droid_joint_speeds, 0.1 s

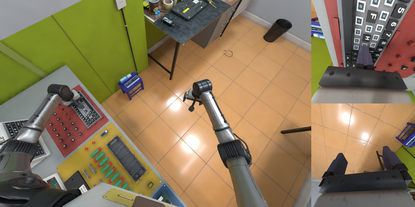R joints 37 14 -42 73 33 -95 33, 565 -138 58, 0 0 -100, 0 100 0, 94. L joints -4 51 -1 80 53 -80 51, 366 594 22, 0 -1 -100, -86 51 0, 0. Torso joints 453. Camera 214 15 773, 35 9 -93, 26 -97 0

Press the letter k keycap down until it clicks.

[-0.01, 0.00, 0.00, 0.01, 0.00, -0.01, 0.01, 0.00, -0.10, 0.12, 0.12, 0.25, 0.09, -0.16, 0.11, 1.00, -0.002]
